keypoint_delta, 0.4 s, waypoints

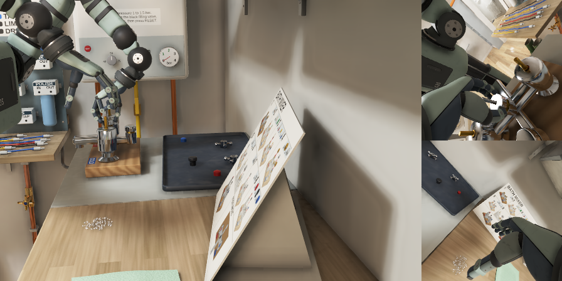R -258 184 1002, 0 100 0, 100 0 0, 81, tips 13 -10 103, 18 89 104, 3 90 105, -11 90 102. L -311 300 1387, -3 100 -6, 99 4 12, 30, tips 14 -18 105, 20 -60 105, 5 -61 106, -8 -36 47. Base. Camera 433, -1 26 97, 100 2 0

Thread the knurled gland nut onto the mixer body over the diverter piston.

R501500502 L500502502492501531508498466t499504500i500496500m500496500r500500500 B500500500
